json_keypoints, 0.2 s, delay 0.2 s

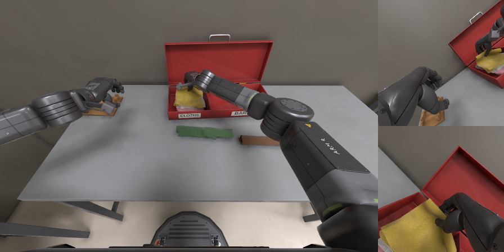R 729 6 942, 36 13 -92, 87 30 38, 5, tips 15 37 124, 21 58 125, 4 57 125, -13 57 122, -28 59 109. L 513 271 1051, 50 -6 -87, -86 9 -50, 40, tips 14 -20 124, 21 -74 125, 4 -75 125, -13 -75 122, -27 -77 109. Base. Head 0 49. Camera 85 2 1397, 64 0 -77, 0 -100 0
{"right": {"points": [685.4, -9.3, 1053.1, 717.9, 1.9, 937.4, 740.1, 9.6, 947.2], "thumb": [15.0, 37.2, 124.3], "index": [21.2, 58.1, 125.1], "middle": [4.0, 57.3, 124.8], "ring": [-12.6, 56.8, 121.5], "little": [-27.9, 59.0, 109.2]}, "left": {"points": [452.9, 278.2, 1154.4, 486.9, 273.6, 1035.6, 538.4, 268.1, 1065.6], "thumb": [14.4, -19.6, 124.0], "index": [21.3, -74.4, 125.3], "middle": [4.1, -74.5, 124.8], "ring": [-12.8, -74.7, 121.7], "little": [-27.1, -76.5, 109.3]}, "base": [0.0, 0.0, 0.000], "head": [0.000, 0.849]}

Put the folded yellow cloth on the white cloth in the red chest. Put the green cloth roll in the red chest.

{"right": {"points": [679.6, -11.1, 1062.2, 717.4, -1.3, 946.5, 755.5, 9.0, 968.7], "thumb": [14.8, 24.9, 124.7], "index": [21.0, 68.8, 125.6], "middle": [4.1, 68.6, 125.8], "ring": [-12.6, 69.4, 121.4], "little": [-27.5, 70.7, 109.4]}, "left": {"points": [452.9, 278.5, 1154.1, 486.8, 273.8, 1035.2, 538.4, 268.4, 1065.3], "thumb": [14.6, -19.5, 124.1], "middle": [4.1, -74.6, 124.7], "ring": [-12.8, -74.8, 121.7], "little": [-27.0, -76.7, 109.3]}, "base": [0.1, 0.0, 0.000]}
